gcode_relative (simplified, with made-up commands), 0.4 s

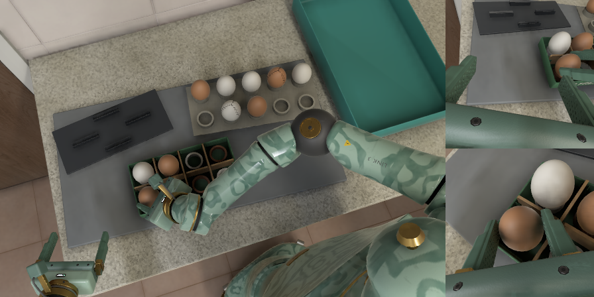R 469 195 74, 64 32 -70, 44 -90 0, 51. L 448 364 172, 69 -48 -54, -57 -82 0, 100. Base. Camera 188 166 1044, 27 -19 -94, -58 -81 0

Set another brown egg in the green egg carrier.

T1 G91 G1 X0.9 Y-0.4 Z0.0 A0.0 B0.0 C0.0 S60.4
